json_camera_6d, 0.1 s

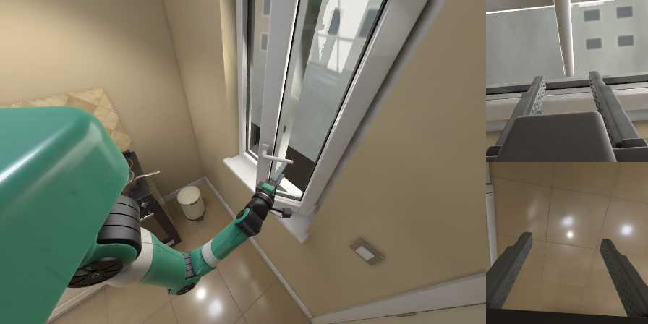R 191 873 353, 1 73 68, -76 45 -47, 80. L 150 34 614, 55 -57 61, 0 -73 -68, 52. Base. Head 86 43. Camera 1860, 0 -73 -68
{"right": {"position": [0.191, 0.873, 0.353], "rotation": [0.653, 0.515, -0.556, -0.758, 0.448, -0.474], "gripper": 0.080}, "left": {"position": [0.150, 0.034, 0.614], "rotation": [-0.836, -0.375, 0.401, 0.000, -0.730, -0.683], "gripper": 0.052}, "base": [0.000, 0.000, 0.000], "head": [1.498, 0.751]}

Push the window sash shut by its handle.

{"right": {"position": [0.191, 0.873, 0.353], "rotation": [0.653, 0.515, -0.556, -0.758, 0.448, -0.474], "gripper": 0.080}, "left": {"position": [0.172, 0.012, 0.638], "rotation": [-0.836, -0.375, 0.401, 0.001, -0.731, -0.682], "gripper": 0.052}, "base": [0.000, 0.000, 0.000], "head": [1.498, 0.752]}
